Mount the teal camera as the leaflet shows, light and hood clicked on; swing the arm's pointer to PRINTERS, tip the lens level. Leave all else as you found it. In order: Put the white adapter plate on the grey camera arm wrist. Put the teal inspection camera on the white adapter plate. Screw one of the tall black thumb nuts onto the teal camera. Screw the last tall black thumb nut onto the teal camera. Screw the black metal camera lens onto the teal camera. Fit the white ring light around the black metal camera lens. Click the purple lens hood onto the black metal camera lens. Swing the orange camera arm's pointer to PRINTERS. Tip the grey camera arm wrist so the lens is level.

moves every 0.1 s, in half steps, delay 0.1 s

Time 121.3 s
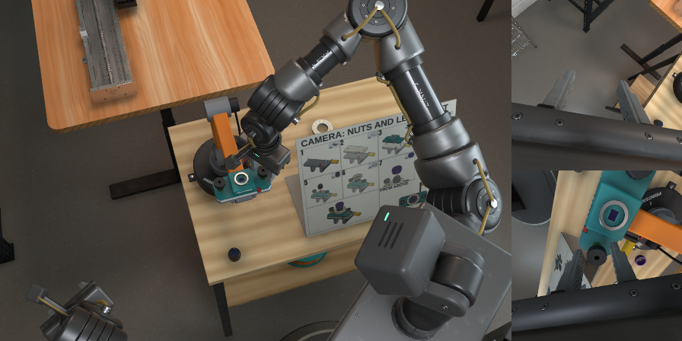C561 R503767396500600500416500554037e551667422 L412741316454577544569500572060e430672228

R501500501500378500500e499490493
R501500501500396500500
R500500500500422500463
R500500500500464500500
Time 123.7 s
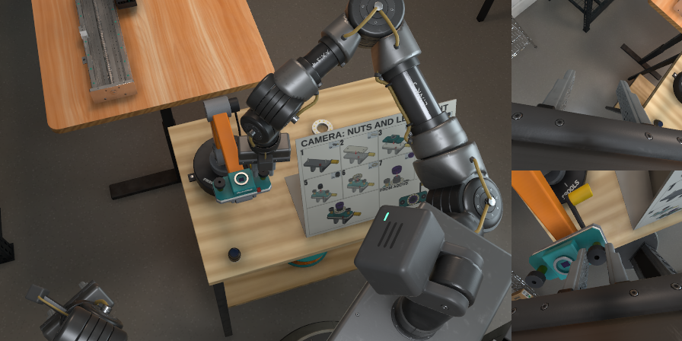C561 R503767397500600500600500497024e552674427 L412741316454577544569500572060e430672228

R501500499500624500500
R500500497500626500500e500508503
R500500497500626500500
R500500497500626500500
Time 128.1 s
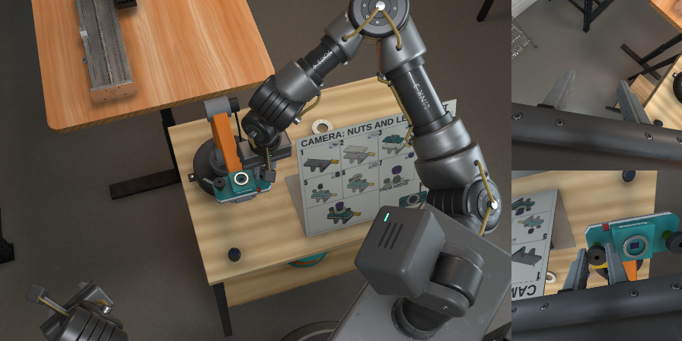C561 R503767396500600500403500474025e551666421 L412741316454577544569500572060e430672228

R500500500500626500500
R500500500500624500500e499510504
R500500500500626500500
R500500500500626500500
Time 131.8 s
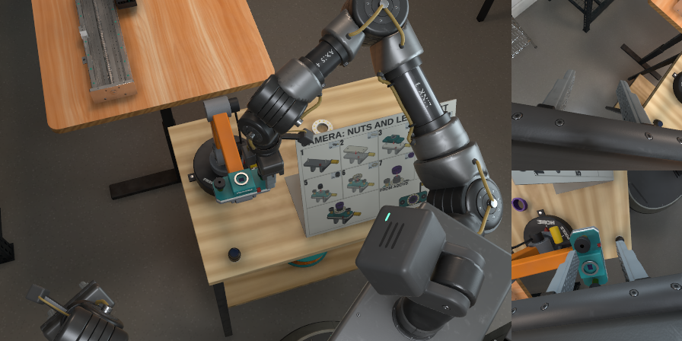C561 R505757388505600503538500408054e548667421 L412741316454577544569500572060e430672228

R499554436516396484500e404506415
R493564451518396487500e407518415
R486574460520396492500e409524410
R480582472520398494500e418524404
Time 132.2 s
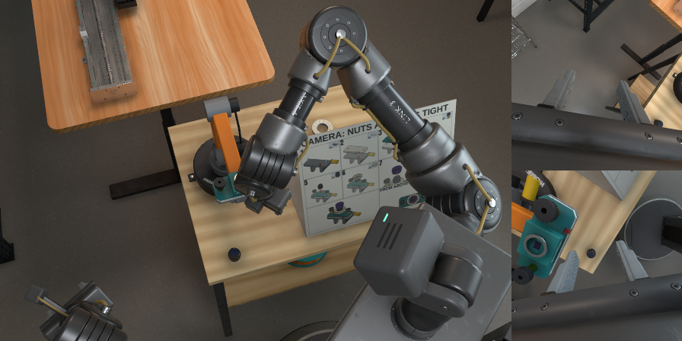C561 R505768375509598519590501456054e529668405 L412741316454577544569500572060e430672228

R475586477521396499500e425538411
R470590482521396504500e432566432
R466594483520396508500e441592460
R462596484518396513500e452608480
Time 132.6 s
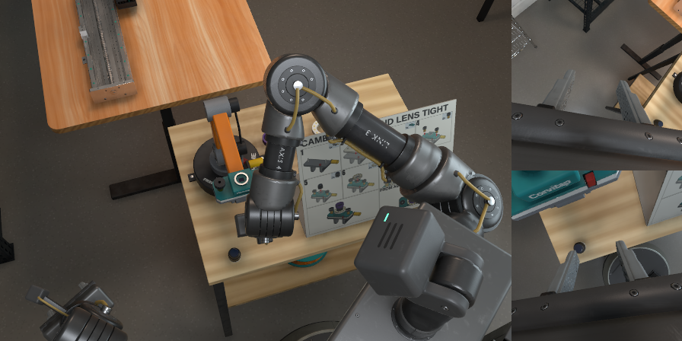C561 R500785370491593534597500526054e513677388 L412741316454577544569500572060e430672228

R465592484517402514500
R467584482513408516500
R473566484508426514500
R483548492506448511500e518578561
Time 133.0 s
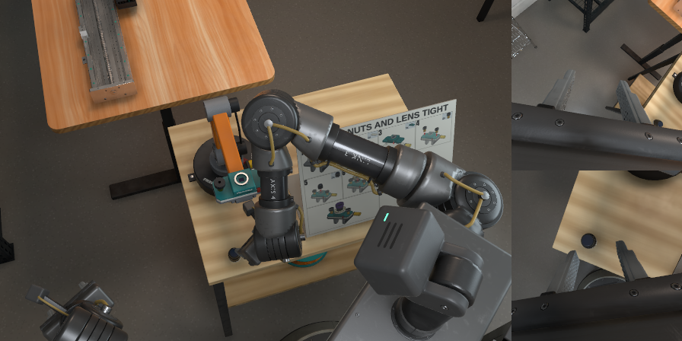C561 R493803366461588528559500581054e506698386 L412741316454577544569500572060e430672228

R490528496503470508500
R496512501
R499502501
hold
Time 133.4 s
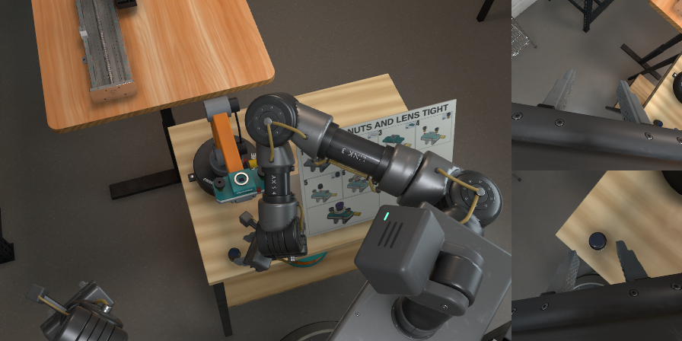C561 R490810365451585520536500593054e508709395 L412741316454577544569500572060e430672228

R500500500500500500500
hold
hold
R489518503e513534527
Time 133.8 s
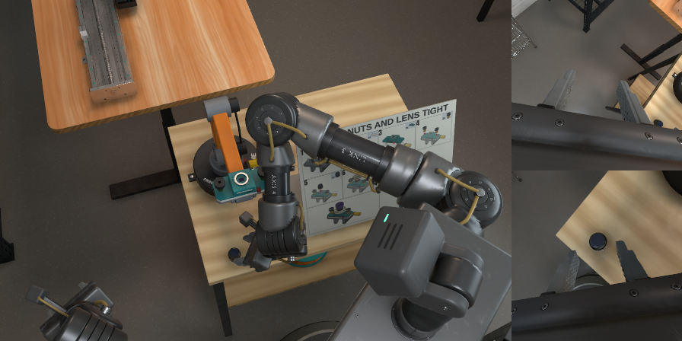C561 R490810365450585520536500593054e509709395 L412741316454577544569500572060e430672228

R477538506e525564548
R473550513e530572552
R476552513e531570542
R482544507e527562535
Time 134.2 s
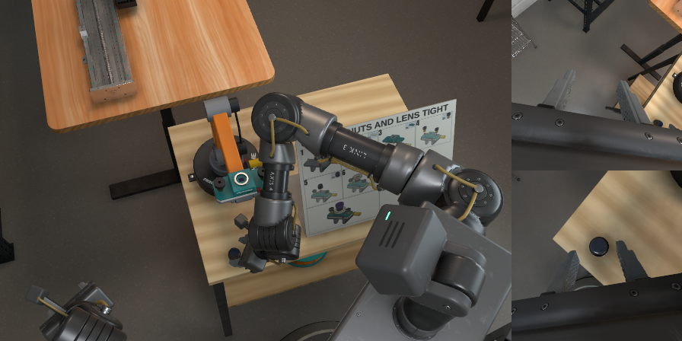C561 R486816366451585520536499593054e513718402 L412741316454577545569500572060e429671228

R489534503e523548525
R496520501499500501500e514526514
hold
hold
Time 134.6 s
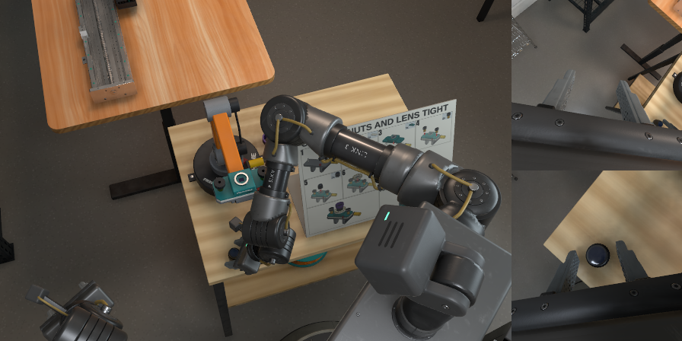C561 R484823368451585520536500593054e517728406 L412741316454577544569500572060e429671228

R500498500500500500460
R501500499500500500460
R501500499500500500460
R500500500500500500465
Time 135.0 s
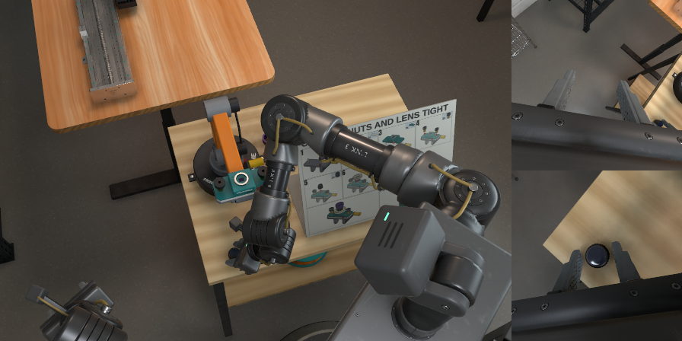C561 R484823368450585519536500593035e517728407 L412741316454577544569500572060e430672228

hold
hold
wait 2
R503480500
R507456499
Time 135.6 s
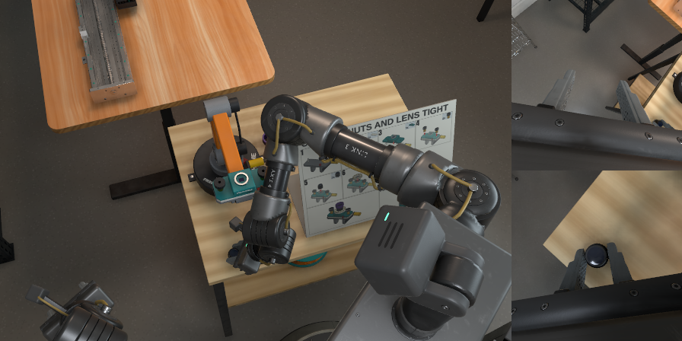C561 R484823368450585519536500593030e517728407 L412741316454577544569500572060e430672228

R514426500
R521406501
R525388503e482368470
R528376506e490342467
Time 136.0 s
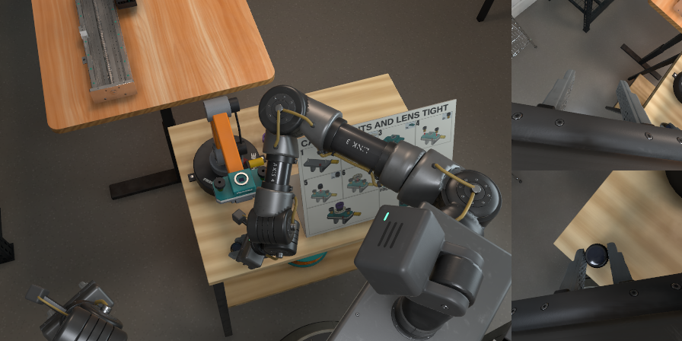C561 R486811368450585519536500593030e515717406 L412741316454577544569500572060e430672228

R531372508e508338472
R530372510e530336476
R525388517e548356491
R517402523e564386513
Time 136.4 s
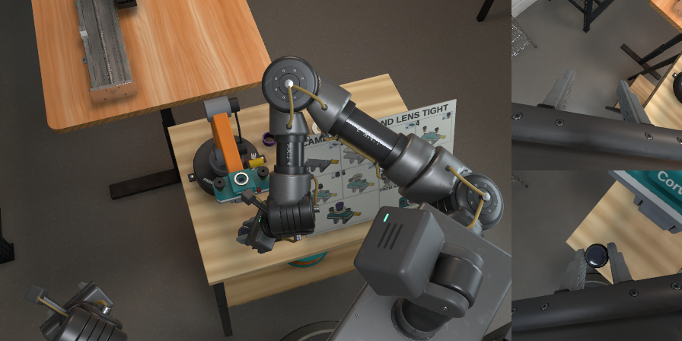C561 R492786369450585519536500593030e516686400 L412741316454577544569500572060e430672228

R511414528e578390516
R500410548e605402545
R490410569e627432576
R479422586
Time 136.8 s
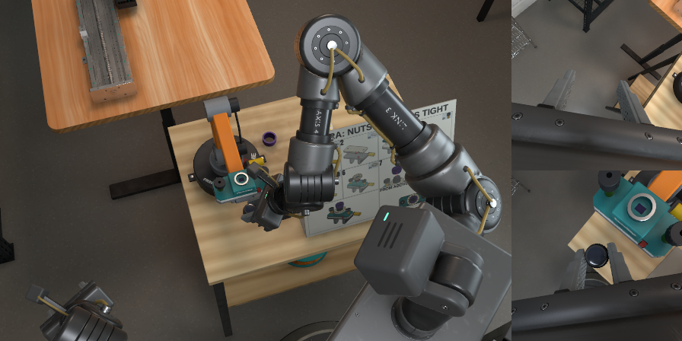C561 R494767375450585520536500593030e531663403 L412741316454577544569500572060e430672228

R473444592
R477482571
R486512540
R493518513
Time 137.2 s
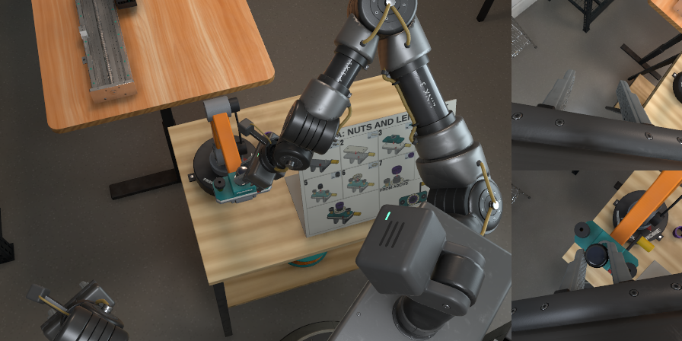C561 R490756391450585519536501593030e553662419 L412741316454577544569500572060e430672228

hold
R501500499
hold
R501500501
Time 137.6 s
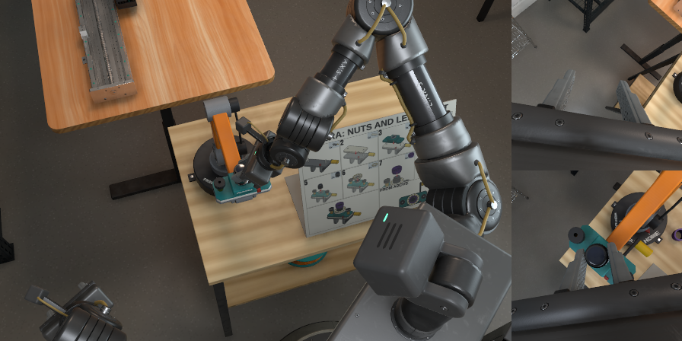C561 R489758393450585519536500593030e552664421 L412741316454577544569500572060e430672228

hold
hold
R499500499
hold
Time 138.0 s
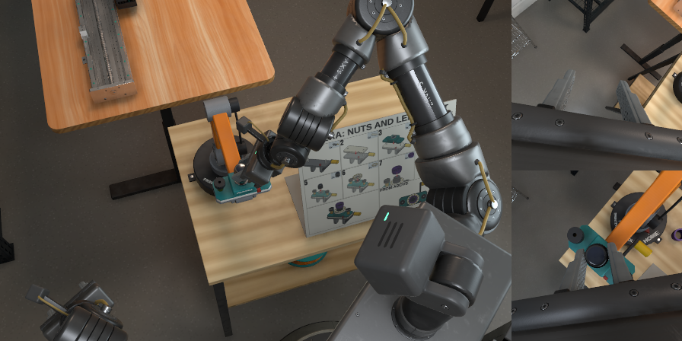C561 R489758393450585519536500593030e552665421 L412741316454577544569500572060e430672228

hold
R500510500
R501518499
R501522499
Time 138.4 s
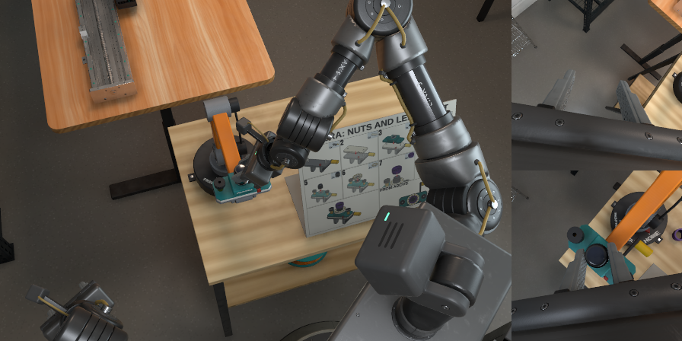C561 R489760393450585519536500593030e552665421 L412741316454577544569500572060e430672228

R503518500
R501512501
hold
hold
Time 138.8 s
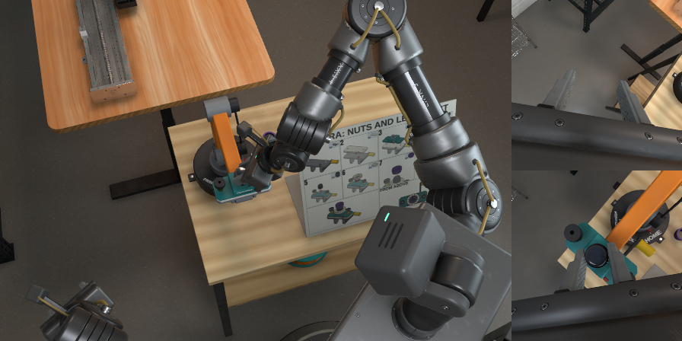C561 R489762393450584519536500593030e550667422 L412741316454577544569500572060e430672228

hold
R500506500499500499515
hold
hold
hold
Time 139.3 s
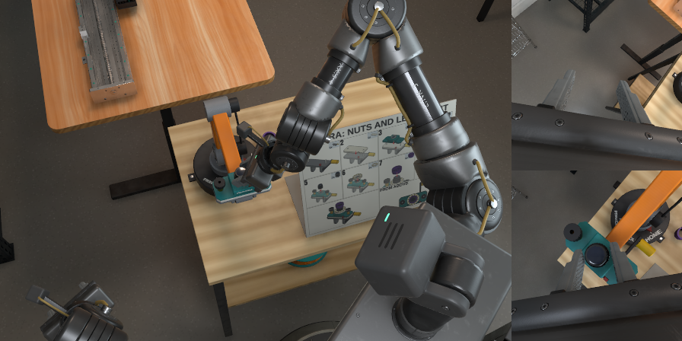C561 R489763393451585519536500593044e550668422 L412741316454577544569500572060e430672228

R501498499500496497500
R501500499497474486500
R501500499493448473500e548516534
R501502499496422465500
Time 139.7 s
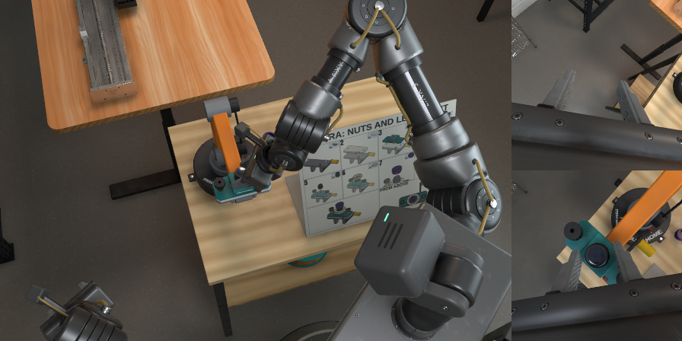C561 R489763393453587515530499595045e552669424 L412741316454577545569500572060e430672228

R501502499501402462500
R501502496507392462500
R503502494513390465500e453480465
R504502496521390467500
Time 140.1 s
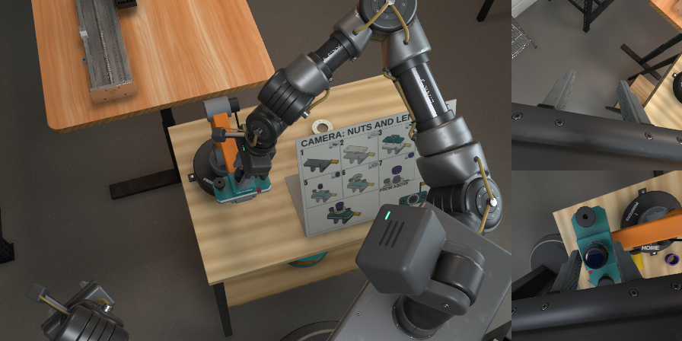C561 R490763393475596493469499595045e555671427 L412741316454577544569500572060e430672228

R504500501525388472500
R504500501521390482500
R503500503513390493500
R503502503507390499500
